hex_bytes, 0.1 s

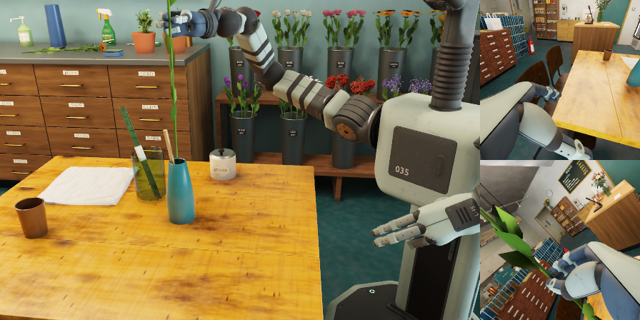R -145 71 892, -8 -7 -99, -100 3 7, 2, tips 12 30 104, 19 45 105, 5 46 105, -8 36 47. L 242 348 545, -35 67 66, 87 -3 49, 81, tips 13 11 103, 20 -88 105, 6 -89 105, -8 -34 55. Camera 1232, -1 39 92, 100 2 0

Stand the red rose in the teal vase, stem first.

7A1809801800800800FFF800800800800800800800800800800800800800800800800800800000800800800800800800800800800800800800
